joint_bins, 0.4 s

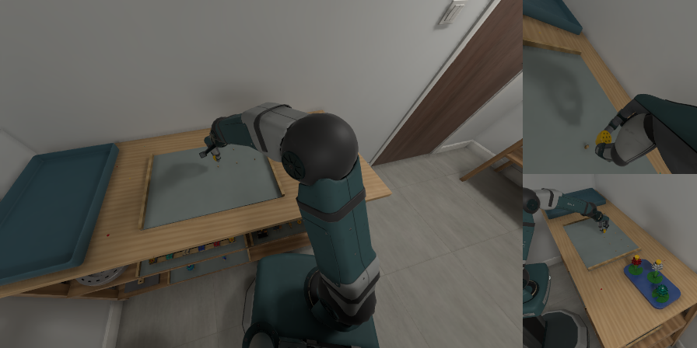R joints -43 25 98 19 0, 497 424 71, 0 0 -100, 74 68 0, 8, tips 15 31 124, 16 64 125, 7 44 64. Torso joints 492. Camera 14 181 615, 60 6 -80, 10 -99 0

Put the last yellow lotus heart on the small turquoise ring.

148 107 133 144 128 0 128 128 128 128 128 128 128 129 127 128
